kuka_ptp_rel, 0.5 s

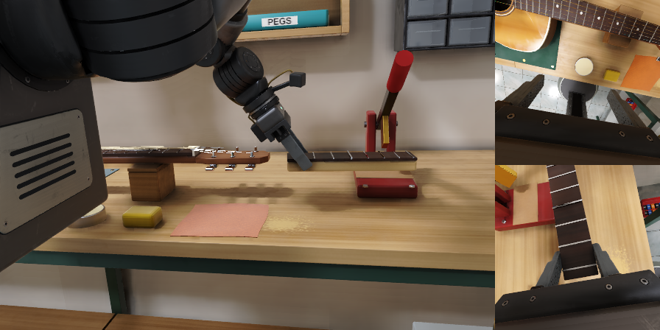R joints 114 12 -141 96 -77 7 67, 559 -344 103, 6 -57 -82, -99 -10 -1, 52. L joints 147 4 -145 106 -29 44 -173, 497 125 272, 0 0 -100, 0 -100 0, 110. Torso joints 729. Camera -232 -399 310, 94 20 -26, 19 -98 -6

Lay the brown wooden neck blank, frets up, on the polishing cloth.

R: PTP_REL {A1 -0.33, A2 -8.92, A3 2.92, A4 10.64, A5 0.91, A6 3.16, A7 17.95}
R: GRIP(42.7)
L: PTP_REL {A1 0.00, A2 -0.08, A3 0.01, A4 -0.15, A5 -0.02, A6 0.14, A7 -0.02}
